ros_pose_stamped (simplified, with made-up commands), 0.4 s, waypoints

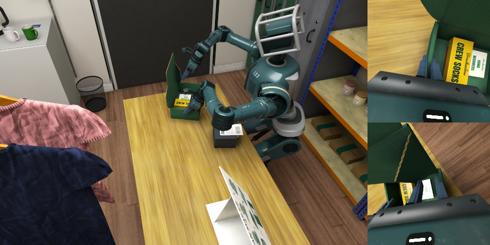R 518 -52 941, 52 15 -84, 2 -99 -17, 30. L 470 162 861, 55 1 -84, 2 -100 0, 9. Base. Camera 270 1274 1884, 14 -70 -70, -98 -17 -2
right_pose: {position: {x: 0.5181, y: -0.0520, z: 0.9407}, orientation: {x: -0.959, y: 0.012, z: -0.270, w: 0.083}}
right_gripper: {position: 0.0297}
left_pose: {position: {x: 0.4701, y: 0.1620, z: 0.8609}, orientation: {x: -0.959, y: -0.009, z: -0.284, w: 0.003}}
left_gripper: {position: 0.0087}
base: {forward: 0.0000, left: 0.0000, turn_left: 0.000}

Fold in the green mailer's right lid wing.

right_pose: {position: {x: 0.4570, y: -0.0731, z: 0.9171}, orientation: {x: -0.956, y: 0.006, z: -0.288, w: 0.058}}
left_pose: {position: {x: 0.4699, y: 0.1619, z: 0.8607}, orientation: {x: -0.957, y: -0.006, z: -0.289, w: 0.003}}
left_gripper: {position: 0.0060}
base: {forward: -0.0001, left: 0.0001, turn_left: 0.000}
